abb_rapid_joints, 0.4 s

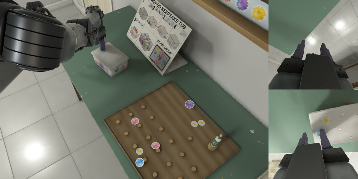R joints 46 -16 -20 24 -12 -72 61, 593 6 99, 0 0 -100, -41 -91 0, 45. L joints 11 13 -28 95 63 -108 -128, 448 224 155, 1 0 -100, -100 4 -1, 56. Torso joints 606. Base. Camera -177 -557 923, 54 24 -81, 39 -92 -1
T_ROB_R: MoveAbsJ [46.5,-16.1,-19.7,23.6,-11.9,-71.7,60.5], vmax, fine, tool0;
T_ROB_R: g_MoveTo 44.8;
T_ROB_L: MoveAbsJ [11.1,12.6,-27.5,94.6,62.7,-108.1,-127.8], vmax, fine, tool0;
T_ROB_L: g_MoveTo 55.5;
Set_torso [606.4];
Set_base [0.0,0.0,0.0];

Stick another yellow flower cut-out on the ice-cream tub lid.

T_ROB_R: MoveAbsJ [48.4,-16.8,-19.6,19.6,-11.4,-69.6,60.3], vmax, fine, tool0;
T_ROB_L: MoveAbsJ [11.1,12.6,-27.5,94.5,62.7,-108.0,-127.9], vmax, fine, tool0;
Set_base [0.0,0.1,0.0];
